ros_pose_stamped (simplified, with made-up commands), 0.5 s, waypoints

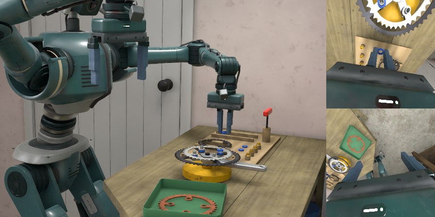R 436 -400 1206, 0 1 -100, -39 -92 0, 110. L 487 184 967, 0 1 -100, -100 0 0, 18. Base. Camera 945 -1261 1339, -42 89 -20, 90 43 1
right_pose: {position: {x: 0.4358, y: -0.4001, z: 1.2057}, orientation: {x: -0.980, y: 0.197, z: 0.003, w: 0.003}}
right_gripper: {position: 0.1100}
left_pose: {position: {x: 0.4871, y: 0.1836, z: 0.9668}, orientation: {x: -0.707, y: 0.707, z: 0.001, w: 0.002}}
left_gripper: {position: 0.0181}
base: {forward: 0.0000, left: 0.0000, turn_left: 0.000}

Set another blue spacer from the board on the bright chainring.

right_pose: {position: {x: 0.4358, y: -0.4000, z: 1.2057}, orientation: {x: -0.980, y: 0.197, z: 0.003, w: 0.003}}
left_pose: {position: {x: 0.4580, y: 0.0580, z: 0.9663}, orientation: {x: -0.707, y: 0.707, z: 0.000, w: 0.000}}
left_gripper: {position: 0.0135}
